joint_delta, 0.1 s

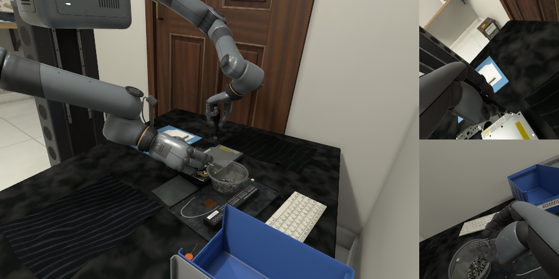R joints 37 44 -73 97 152 32 -18, 552 -1 627, 30 81 -50, 94 -35 1, 8, tips 17 29 123, 25 63 125, 6 44 75, -13 40 66. L joints 39 52 -61 93 89 -102 -138, 421 257 614, -3 -4 -100, 100 -5 -2, 8, tips 16 -34 123, 25 -58 124, 6 -59 124, -14 -43 56. Torso joints 527. Base. Camera 883 -468 960, -50 74 -44, 81 59 7

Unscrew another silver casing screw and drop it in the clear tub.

R500500500500500500500501t499501501i500500500m500500500r500500500 L501497496499494498501492t506464482i499519491m500519489r500500500 B500500500
